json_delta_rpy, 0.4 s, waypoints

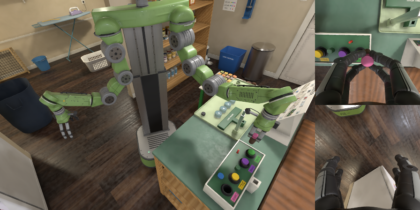R 189 -584 106, 0 0 -100, 100 -10 0, 126, tips 18 -74 147, 18 74 147, -18 74 147, -18 -74 147. L 601 411 193, -1 0 -100, -50 86 1, 6, tips 19 11 146, 18 -11 146, -18 -11 146, -18 11 146. Base. Camera 927 -115 853, -72 11 -69, 22 97 -8

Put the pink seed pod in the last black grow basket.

{"right": {"position": {"x": 0.0, "y": -0.2, "z": -0.2}, "rotation": {"roll": 0.0, "pitch": -0.1, "yaw": 0.0}, "middle": {"middle_x": 0.0, "middle_y": -0.1, "middle_z": 0.0}, "ring": {"ring_x": 0.0, "ring_y": 0.1, "ring_z": 0.0}}, "left": {"position": {"x": 59.7, "y": -51.8, "z": 9.0}, "rotation": {"roll": -0.1, "pitch": -0.5, "yaw": 0.0}, "grip": 0.00, "thumb": {"thumb_x": -0.5, "thumb_y": -3.6, "thumb_z": -1.3}, "index": {"index_x": 0.0, "index_y": 4.5, "index_z": -1.4}, "middle": {"middle_x": 0.0, "middle_y": 5.3, "middle_z": -1.8}, "ring": {"ring_x": 0.0, "ring_y": -5.0, "ring_z": -2.0}}}
